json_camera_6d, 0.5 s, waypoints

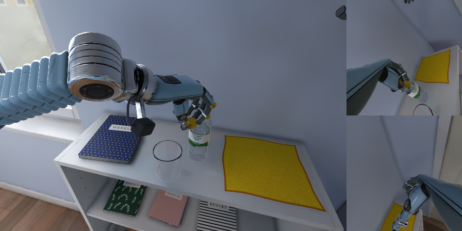R 274 -109 227, -24 12 96, 95 25 21, 108, tips 16 23 126, 25 155 127, 7 155 127, -11 156 122, -28 156 103. L 40 12 427, 2 72 69, -81 42 -41, 22, tips 16 -72 128, 26 -109 127, 7 -112 127, -11 -105 123, -28 -108 106. Camera 444, 0 -83 -56
{"right": {"position": [0.274, -0.109, 0.227], "rotation": [0.212, -0.962, 0.169, 0.947, 0.246, 0.208], "gripper": 0.108, "thumb": [0.016, 0.023, 0.126], "index": [0.025, 0.155, 0.127], "middle": [0.007, 0.155, 0.127], "ring": [-0.011, 0.156, 0.122], "little": [-0.028, 0.156, 0.103]}, "left": {"position": [0.040, 0.012, 0.427], "rotation": [0.588, 0.554, -0.589, -0.808, 0.418, -0.414], "gripper": 0.022, "thumb": [0.016, -0.072, 0.128], "index": [0.026, -0.109, 0.127], "middle": [0.007, -0.112, 0.127], "ring": [-0.011, -0.105, 0.123], "little": [-0.028, -0.108, 0.106]}}

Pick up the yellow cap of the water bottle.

{"right": {"position": [0.274, -0.109, 0.227], "rotation": [0.212, -0.962, 0.170, 0.947, 0.246, 0.208], "gripper": 0.108, "thumb": [0.016, 0.023, 0.126], "index": [0.025, 0.155, 0.127], "middle": [0.007, 0.155, 0.127], "ring": [-0.011, 0.156, 0.122], "little": [-0.028, 0.156, 0.103]}, "left": {"position": [0.003, -0.087, 0.468], "rotation": [0.875, 0.308, -0.375, -0.474, 0.702, -0.530], "gripper": 0.008, "thumb": [0.018, -0.088, 0.122], "index": [0.024, -0.098, 0.125], "middle": [0.007, -0.103, 0.125], "ring": [-0.011, -0.106, 0.122], "little": [-0.028, -0.109, 0.106]}}
